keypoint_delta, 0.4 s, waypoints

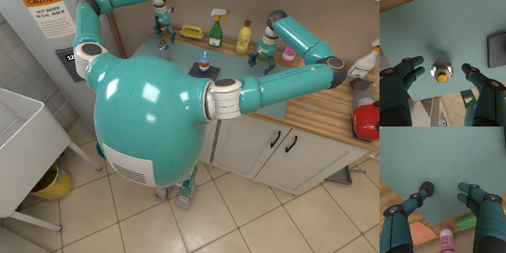R 331 637 769, 1 100 6, -65 -4 76, 57, tips 0 -38 145, 12 37 147, -12 36 147. L -130 614 981, 5 100 6, 77 0 -64, 72, tips 0 46 145, 12 -43 146, -12 -44 147. Base. Camera 1638, -1 83 56, 100 1 0

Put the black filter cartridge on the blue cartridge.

R565540485504500497498500504t500500500i500500500m500500500 L500500500503501497496501503i500499500m500500500 B500500500
